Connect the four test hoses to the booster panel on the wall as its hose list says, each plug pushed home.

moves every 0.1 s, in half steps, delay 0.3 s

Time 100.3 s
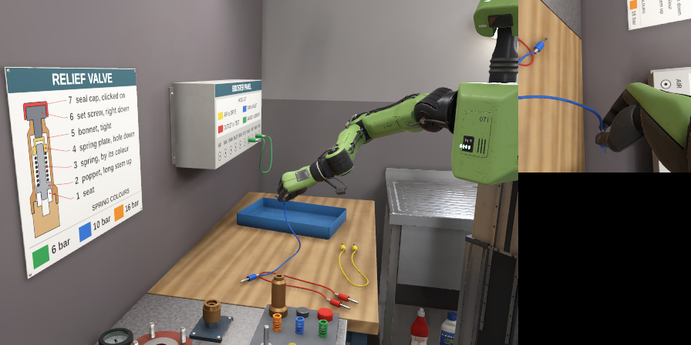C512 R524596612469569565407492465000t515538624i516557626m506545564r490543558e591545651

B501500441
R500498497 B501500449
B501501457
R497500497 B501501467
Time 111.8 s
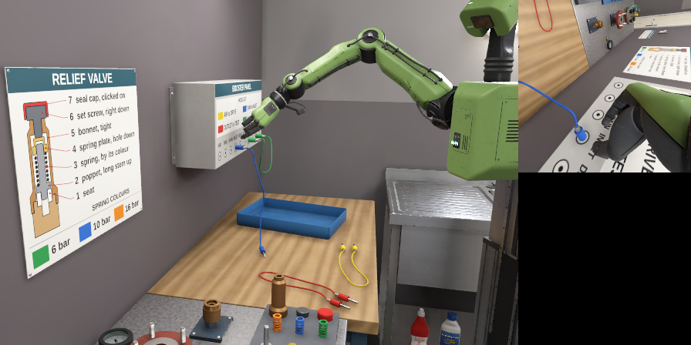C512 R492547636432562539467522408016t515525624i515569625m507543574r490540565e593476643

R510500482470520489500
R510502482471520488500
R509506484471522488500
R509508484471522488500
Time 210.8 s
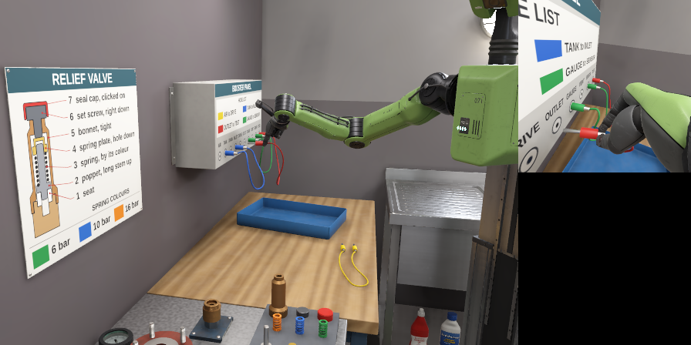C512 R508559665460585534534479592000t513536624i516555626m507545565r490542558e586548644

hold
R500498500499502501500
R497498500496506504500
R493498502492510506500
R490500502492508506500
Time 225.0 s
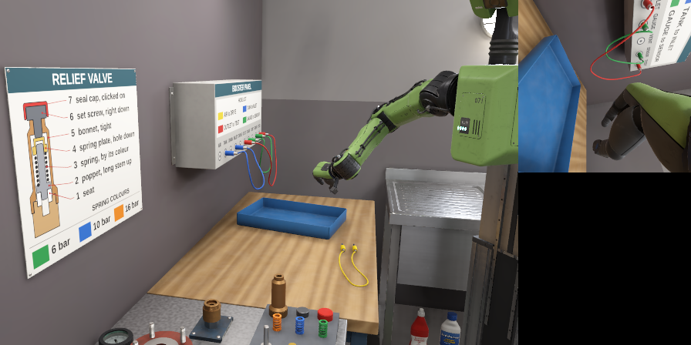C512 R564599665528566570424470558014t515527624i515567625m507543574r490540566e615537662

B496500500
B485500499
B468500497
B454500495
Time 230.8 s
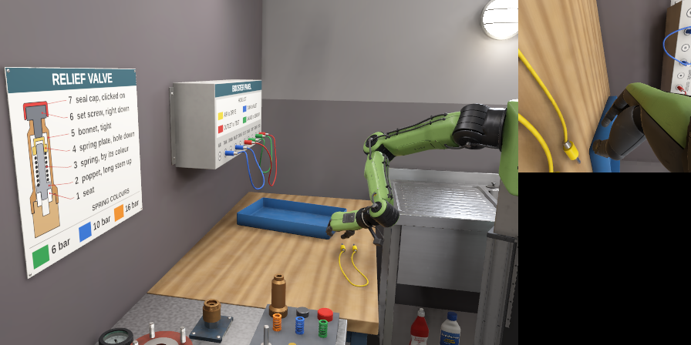C512 R569632619499567574402485512014t515527624i515567625m507543574r490540566e606561640

hold
hold
hold
R499508489500500494500
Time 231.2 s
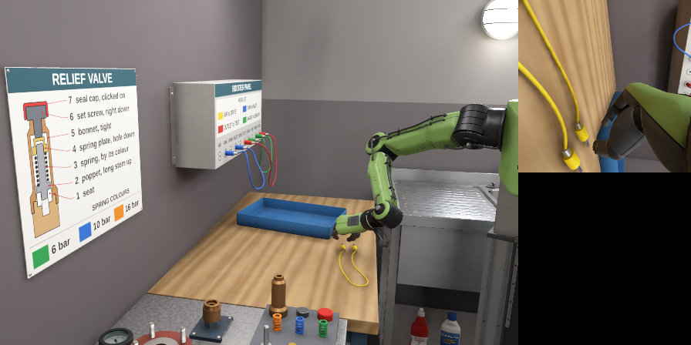C512 R573635621502567574401489512014t515527624i515567625m507543574r490540566e608561642

R499518477496500489500
R498528472493500486500
R497532476495500485500
R499530486498500487500
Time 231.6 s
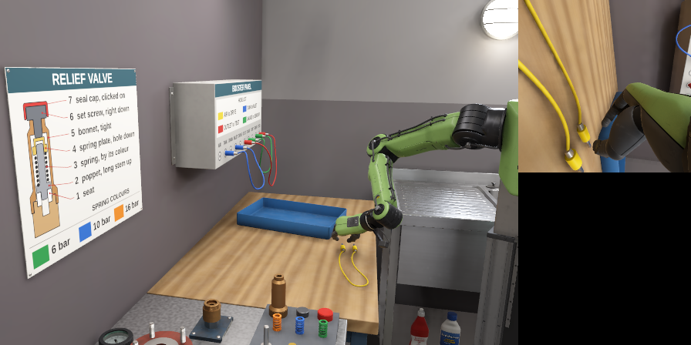C512 R573636619504568574401492512014t515527624i515567625m507543574r490540566e609562642

R500524494498500490500
hold
R500504500
R500500500
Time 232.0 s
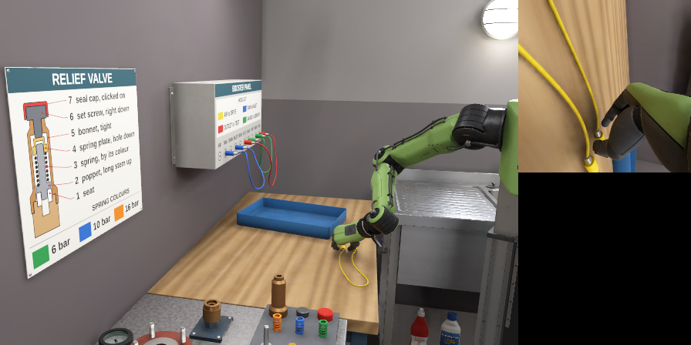C512 R573642615510569572401502513014t515527624i515567625m507543574r490540566e614572640

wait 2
Rt500504500i500495500
R500502500
Rt500504500i501495500
Rt500504500i501495500
Ri501494500
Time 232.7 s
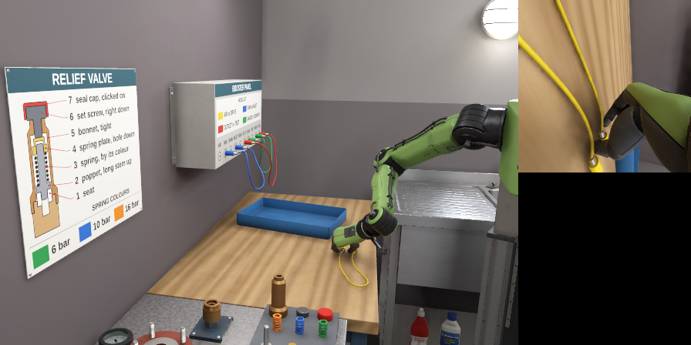C512 R573643615511569571401503512012t515528624i515566625m507543574r490540566e615573640

Rt500504500i501493499
Rt499504500i501492499
Rt499504500i501492499
Rt500504500
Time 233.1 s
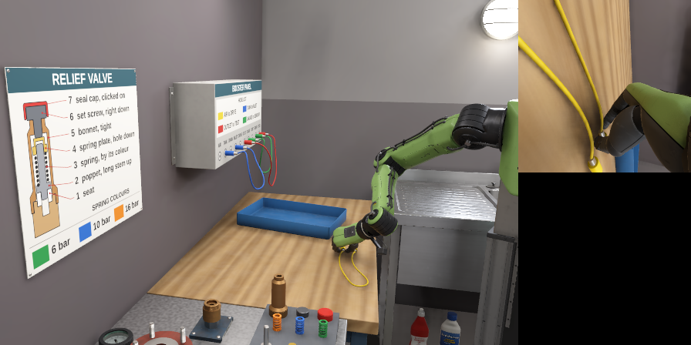C512 R573643615511569571401503512005t515533624i515563626m507543574r490540566e615573640

Rt500504500i501494499
Rt500504499i501493498
Rt501509496i502487495m500500497r500500497
Rt502513494i503483493
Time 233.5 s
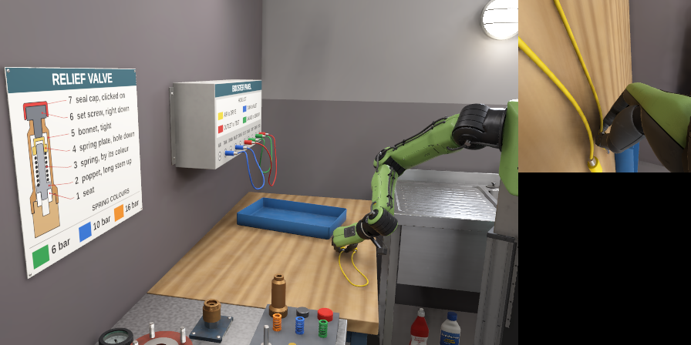C512 R573643615511569571401503512000t515536625i516558626m507543574r490540566e615573640

Rm500500497r500500497
Rm500500497r500500497
Rm500500497
Rm500500497r500500497
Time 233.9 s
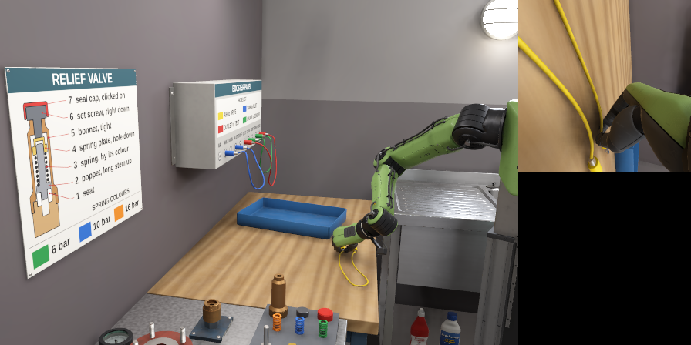C512 R573643615511569571401503512000t515537624i516556626m507544572r490540564e615573640

hold
Rm500500497r500501497
hold
Rm500500497r500501498
R501498501
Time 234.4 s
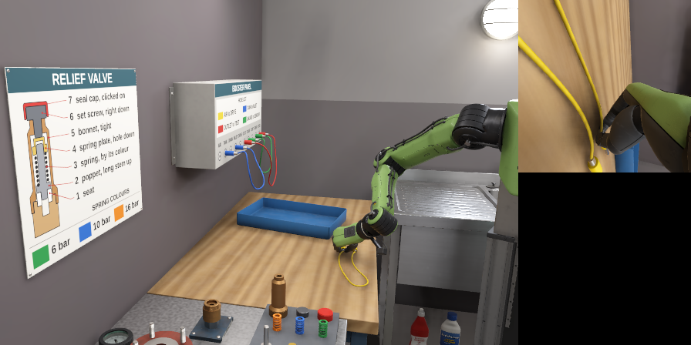C512 R573643615511569571401503512000t515537623i516556626m507544567r490540559e615573640

R504478501501500508500
R503454500502500515500t501512497i502487496m500501498r500501499
R482438490509494514500t501507498i502492497
R459434480519486506500t500506499i501493498m500501500r500501500
R440442474524482494500
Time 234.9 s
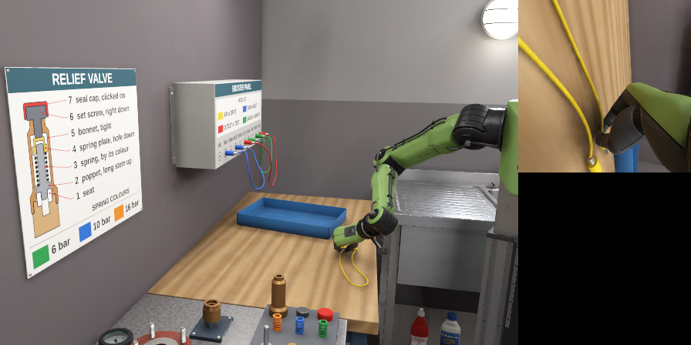C512 R573641615510569571401501512000t515537624i516555625m507544564r490541557e614572640

R436456473527480484500t501507498m500500502r500500501
R436464473527482478500i501492497
R440464474526482477500t501509497i502490496
R445462475523482477500t501510497i502489496m500500499r500500499
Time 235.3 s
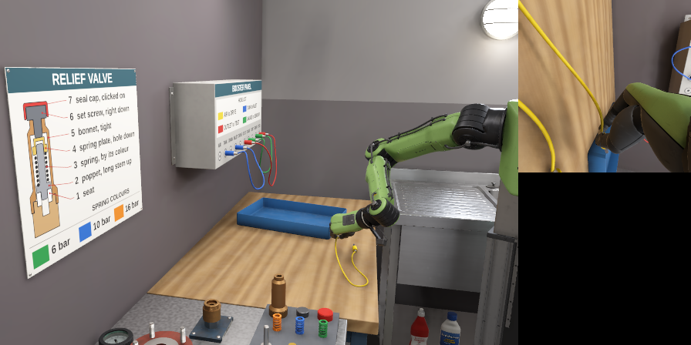C512 R566629612500562579400496504000t515536624i516556626m507545563r490543556e606566638

R446460476524480476500t501512496i502488496
R446458476524482476500t501513495i502487495r500501499
R448456478524482476500t502515495i503485494m500500499
R449454479523482475500
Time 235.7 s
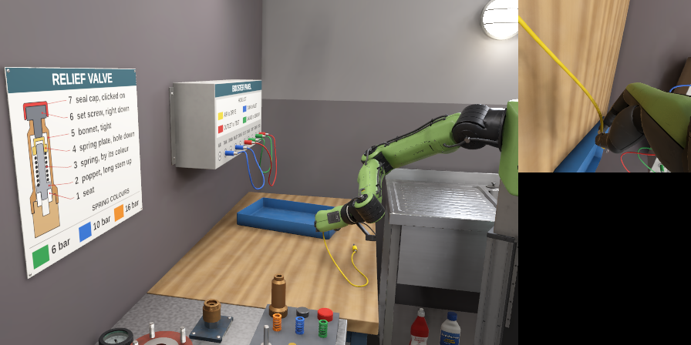C512 R553621607499547588401512492000t515536624i516555625m507545564r490542557e602570632

R451452480523482475500
R452450482523482475500i501485494
R452450482523480475500
R452450482521480473500
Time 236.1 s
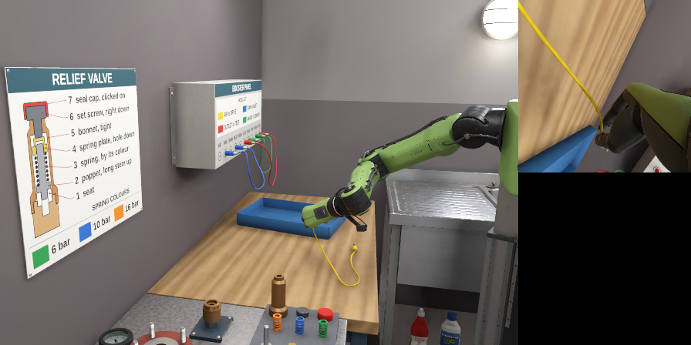C512 R542611603494533594407532483000t515537624i518555626m507545563r490543556e597573626

R452448485520482475500
R452448485518482473500
R454448486520480472500
R455446484520480472500
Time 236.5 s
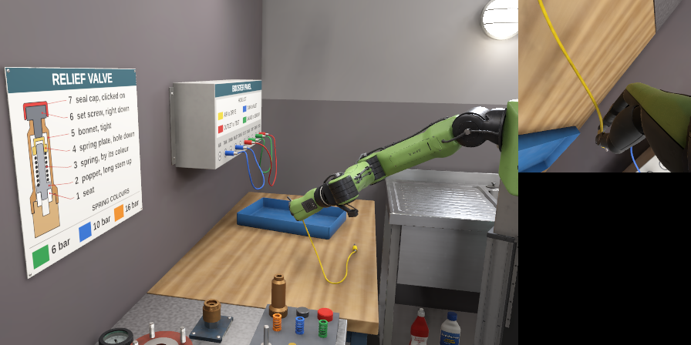C512 R532600599486520597417552478000t515537624i517555626m507545563r490543556e593575620

R455446487517480472500
R458446487517480472500
R460446488517478472500
R460448488514478472500
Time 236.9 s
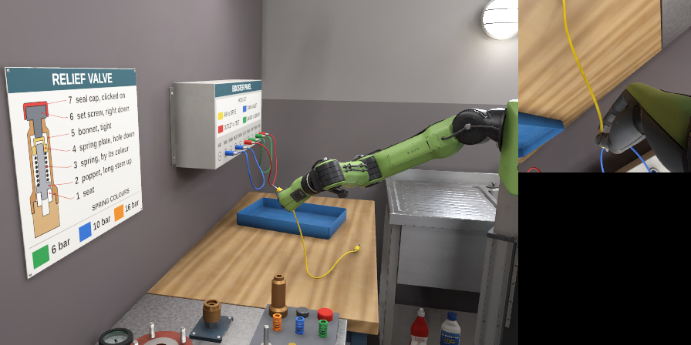C512 R521589596477511597432570476000t515537624i517555626m507545563r490543556e588575613

R461448490514478472500
R463448491512478471500
R466450494511478470500t501512496i501487495
R468452493508478470500t501508498i500492497
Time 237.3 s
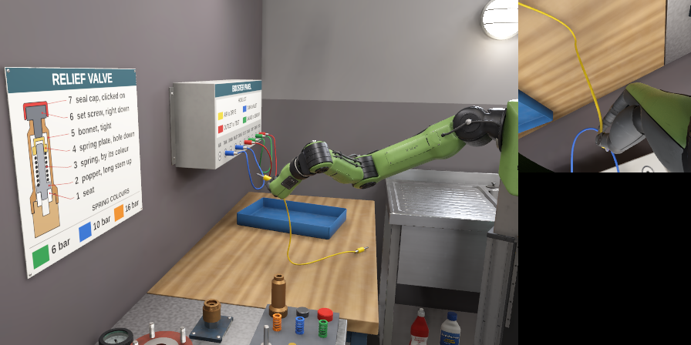C512 R512578593464507593452584475000t515537624i517555626m507545563r490543556e583573605

R471454496507480471500t501506499i500493498
R474456499503482473500t501507498i501493498m500500501r500499501
R475462502498486475500
R466476505493492486500m500500502r500499501
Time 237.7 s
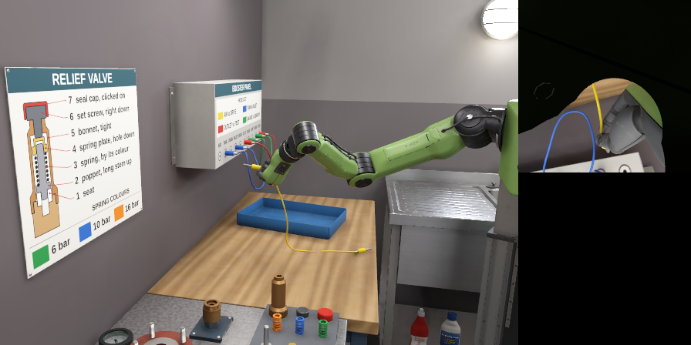C512 R504568592452510587475594476000t514536624i516555626m507545563r490543556e578570596

R461490508493496496500
R473498506494498500500
R490500502
hold
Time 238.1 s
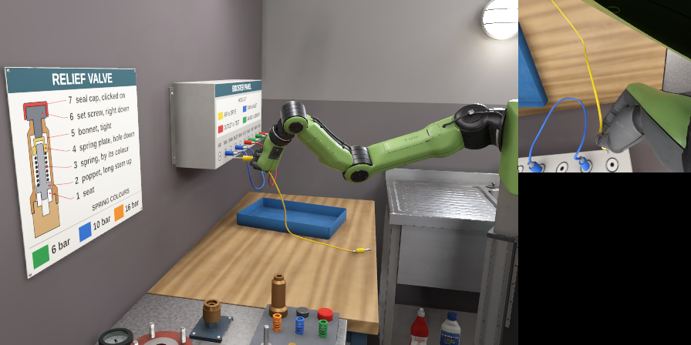C512 R498561592446519582493596473000t515536624i516556626m507545564r490542557e574564589

hold
hold
hold
hold
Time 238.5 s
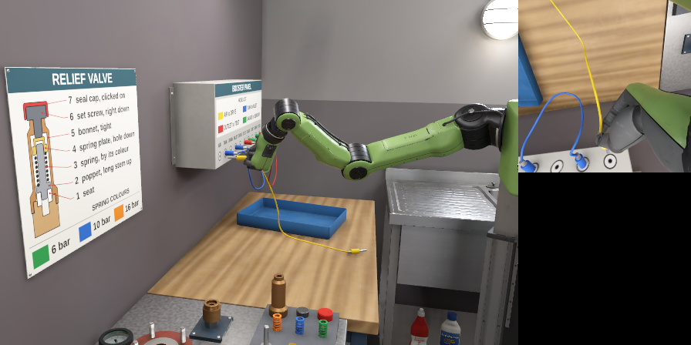C512 R494561593446521581493595471000t515536624i516556626m507545565r490542557e573562588

hold
hold
R492498503496502502500
R482496505493504505500
R479496506492504506500
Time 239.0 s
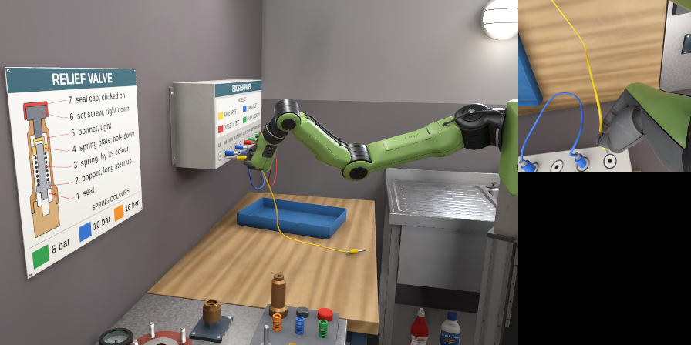C512 R494561592445521581493595471000t515536624i516556626m507545565r490542557e573562588

R480498504493502505500
R487498502495502503500
hold
R494498500497500500500
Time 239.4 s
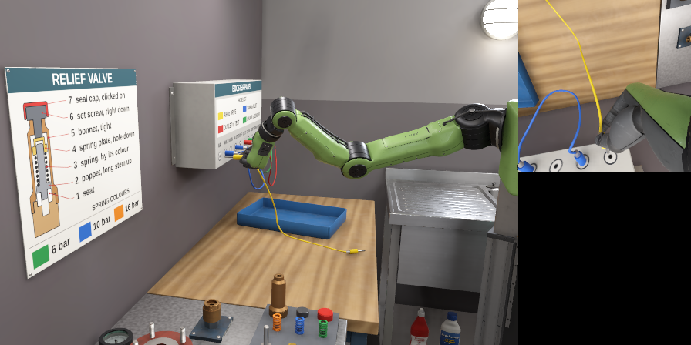C512 R491561594447523581490594467000t515536624i516556626m507545565r490542557e572561587

R490498502
R487498502497500500500
R487500502496500502500
R487498502496500502500
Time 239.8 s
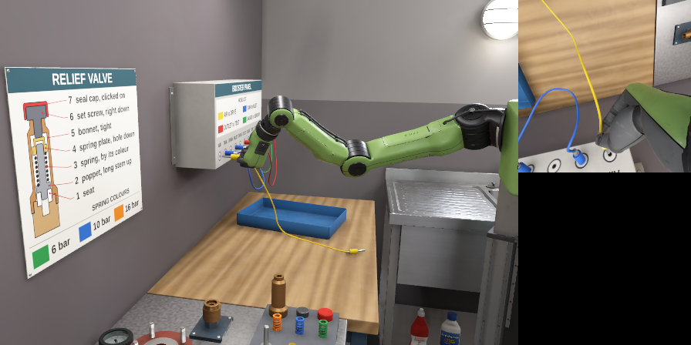C512 R489560594447525581489593464000t515536624i516556626m507545565r490542557e572559586

R489498501496500502500
hold
R497500500
R500500500
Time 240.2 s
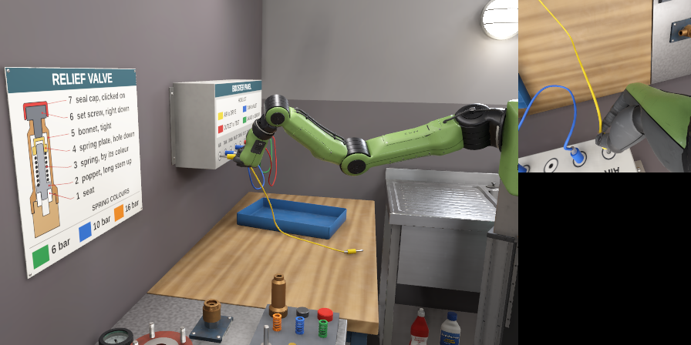C512 R487560595447527580488592462000t515536624i516556626m507545565r490542557e571558585

hold
hold
R497500500499500499500
R492500501
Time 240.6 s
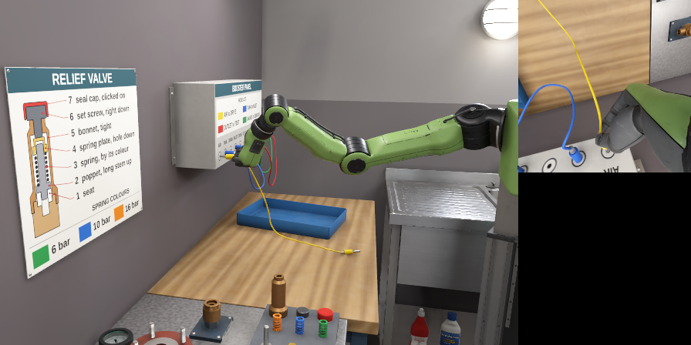C512 R486561595447527580488591461000t515536624i516556626m507545565r490542557e571557585

R490500502497498500500
R487500502i501491497r500500501
R486500504497500503500t500509497i502490496m500500499
R486502504498502506500t500510497i502489496r500501499
R485502505496502507500t499513496i502488496m500500498
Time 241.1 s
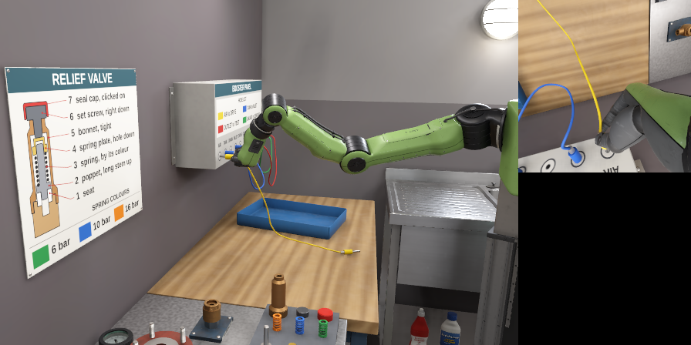C512 R485561595446529580488591460000t515537624i516556626m507545565r490542557e570556584

R483504507496502507500t499514495i502487495
R486504507498504506500t499515495i502485494
R489502506499502507500t500515495
hold
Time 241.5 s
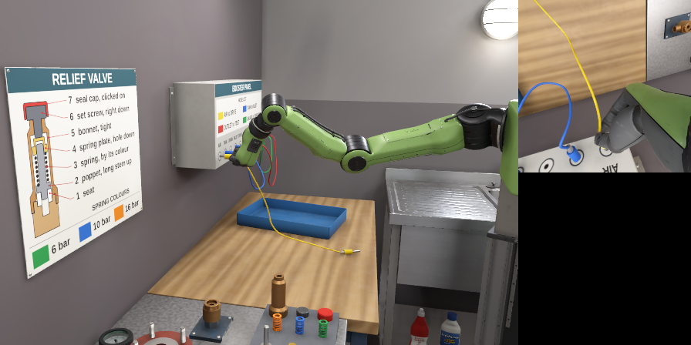C512 R483560595446528579485590458000t516536624i516555626m507545564r490543557e570556584

hold
R489502506499500501500
hold
R490502505
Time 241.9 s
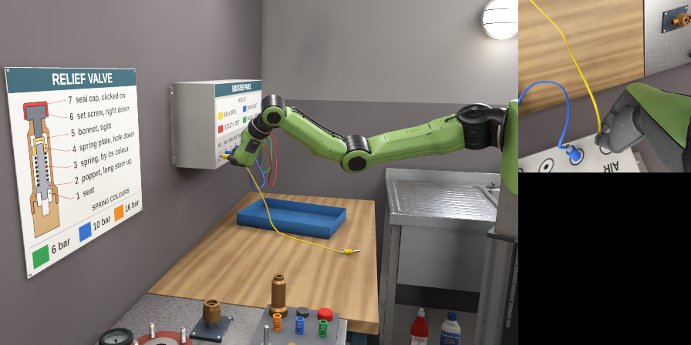C512 R483561595447527580481588457000t516536624i516554625m507545563r490543556e570556584

hold
R489504506t500519493i503484493
R486504507t500520493i503483493
R483504507499498501500
R479506508496500502500r500500499
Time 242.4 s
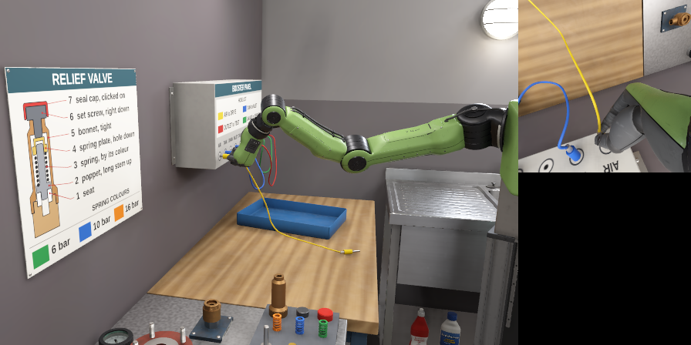C512 R483561595447528580481588457000t516536625i516554625m507545563r490543556e570556584

R478506510496500502500
R474504512496498502500t501520492i503482492
R471504512496498502500
R470506513496498502500
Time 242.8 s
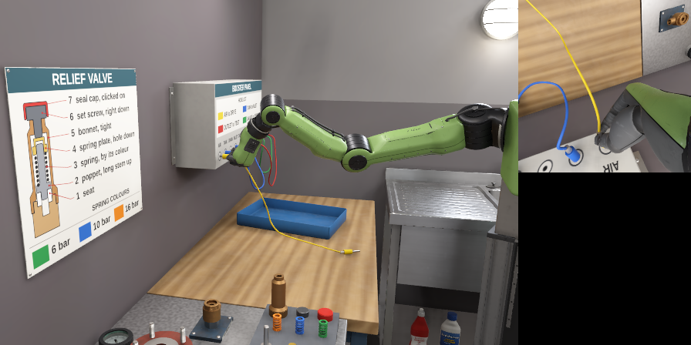C512 R482561595447529580480587455000t516536625i516553625m507545563r490543556e570555584

R470508516496498502500
R468510518496498502500
R468512518496498502500
hold
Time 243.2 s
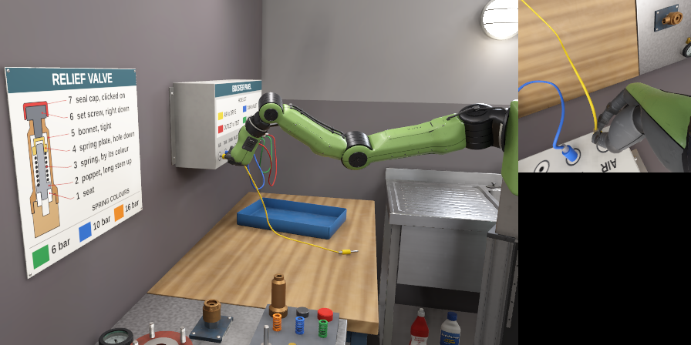C512 R481560595447531579480586453000t521536624i524553625m507545563r490543555e569553582

hold
hold
hold
hold
